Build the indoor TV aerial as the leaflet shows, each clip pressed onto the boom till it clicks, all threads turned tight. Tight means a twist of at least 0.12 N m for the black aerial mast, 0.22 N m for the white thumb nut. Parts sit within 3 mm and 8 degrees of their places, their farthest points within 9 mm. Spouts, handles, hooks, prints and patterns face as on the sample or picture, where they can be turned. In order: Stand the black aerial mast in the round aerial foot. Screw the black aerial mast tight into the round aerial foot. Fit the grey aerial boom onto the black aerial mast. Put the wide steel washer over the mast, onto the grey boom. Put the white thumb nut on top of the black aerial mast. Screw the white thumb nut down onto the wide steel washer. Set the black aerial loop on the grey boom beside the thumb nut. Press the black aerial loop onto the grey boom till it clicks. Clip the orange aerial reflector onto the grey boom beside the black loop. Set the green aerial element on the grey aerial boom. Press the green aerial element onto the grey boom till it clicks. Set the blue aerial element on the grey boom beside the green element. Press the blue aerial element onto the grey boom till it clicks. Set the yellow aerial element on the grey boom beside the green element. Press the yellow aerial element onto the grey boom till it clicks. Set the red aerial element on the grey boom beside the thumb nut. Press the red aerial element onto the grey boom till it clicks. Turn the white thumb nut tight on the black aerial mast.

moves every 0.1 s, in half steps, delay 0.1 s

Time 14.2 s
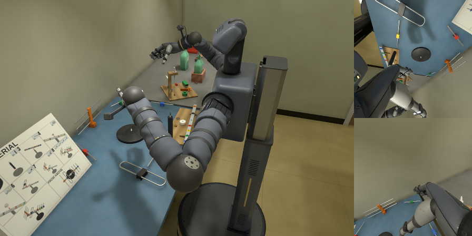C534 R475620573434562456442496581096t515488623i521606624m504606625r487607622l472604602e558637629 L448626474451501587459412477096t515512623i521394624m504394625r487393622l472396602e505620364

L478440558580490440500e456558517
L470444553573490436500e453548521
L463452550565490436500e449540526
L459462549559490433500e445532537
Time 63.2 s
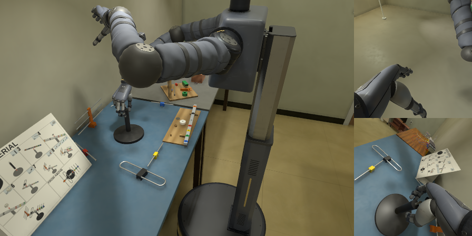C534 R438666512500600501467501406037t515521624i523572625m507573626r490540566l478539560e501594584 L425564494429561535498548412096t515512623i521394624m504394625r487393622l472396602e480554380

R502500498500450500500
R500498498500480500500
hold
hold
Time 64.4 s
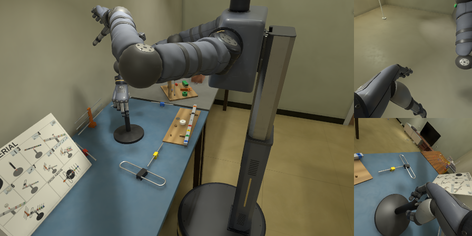C534 R438666512499600500506500400025t515526624i523567625m507566626r490540566l478539560e499600575 L425564494429561535498548412096t515512623i521394624m504394625r487393622l472396602e480554380

Rt500504500i500495500m500499499
R500500500500506500500t500499500i500494500
R500500500500536500500t500504499i500498499m499496498
R500500502502570500500t501512497i499496498m499492498r500501498l501500498
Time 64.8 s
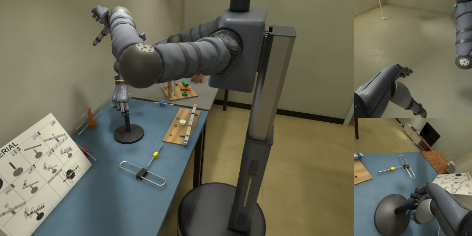C534 R438666512499600500505500400020t515527625i524562626m507563625r490540566l478539560e499600575 L425564494429561535498548412096t515512623i521394624m504394625r487393622l472396602e480554380

R500500502500580500500t502515496r500500497
R500500502500576500500t502515496i499494498m500493498l501500497
R500500500500572500500t502516495i499492497m500491496r500500497l501500497e518506528
R500500498500570500500t502518495i498491497m500490496r500500497
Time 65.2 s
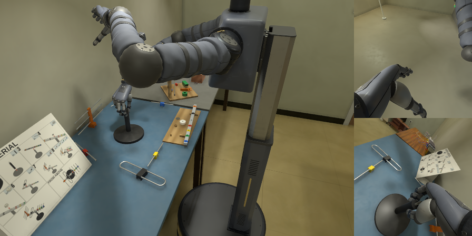C534 R438666512500600501454501411017t515529624i524562625m506562626r490540563l479539558e503598586 L425564494429561535498548412096t515512623i521394624m504394625r487393622l472396602e480554380

R500500498500572500500t502520494i498490497m499489496r500500497l500500498e516530502
R500500498500574500500r500500497l500500498
R500500500500584500500i499491497l500500498
R498500500500596500500r500501497l500501498
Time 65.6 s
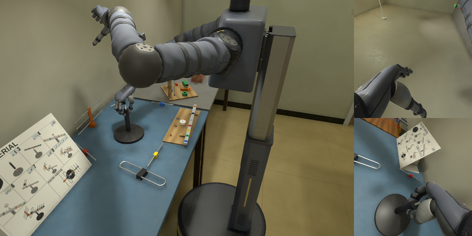C534 R438666512500600501416501446017t514529624i524561625m506561625r490540560l479539555e507604587 L425564494429561535498548412096t515512623i521394624m504394625r487393622l472396602e480554380

R498500500500602502500e495544440
R498500500502604502500
R498500500502604500500t503520493m500490495r500501499l500501498
R500500500502604498500t502516495i498493498m500492496l500501499e480518404
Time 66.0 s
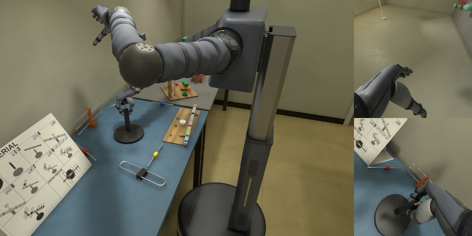C534 R437666512500600500401500516017t515529624i524561625m505561626r490541558l479540553e507613576 L425564494429561535498548412096t515512623i521394624m504394625r487393622l472396602e480554380

R502500500502604498500t501506499i499497500m500497499e466486408
R502500500502598498500t500499500i500501500m500501500r500499501l500499501e455458416
R500500500502564500500t500498500i500502499m500502500l500499501e467462444
R502500500502526500500t500497500i500503499m500503500
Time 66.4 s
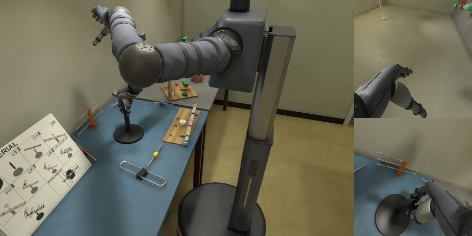C534 R437666512500600499438500578018t514528625i524562626m505562626r490541557l478541552e500611558 L425564494429561535498548412096t515512623i521394624m504394625r487393622l472396602e480554380

R502500502t500496500i500504500m500503500
R502500502500496498500t500493500i500509501m500510500r500500503l501499502
R500498502500462498500t501495500r500500504l501498503
R500500500500424500500i500506500m501506500r500499504l501499505
